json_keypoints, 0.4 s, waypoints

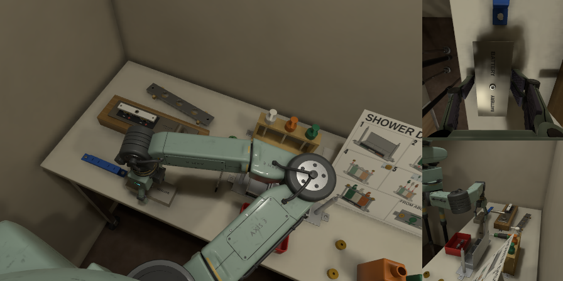R 441 227 23, 0 0 -100, 98 18 0, 73. Base. Camera 253 -38 797, 47 23 -85, 54 -84 7
{"arm": {"points": [441.1, 227.3, 143.0, 395.3, 218.9, 23.0, 487.2, 236.0, 23.1]}, "base": [0.0, 0.0, 0.000]}

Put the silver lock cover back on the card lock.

{"arm": {"points": [441.8, 227.3, 143.3, 415.2, 222.5, 23.4, 467.7, 232.3, 23.3]}, "base": [0.4, -0.4, -0.001]}
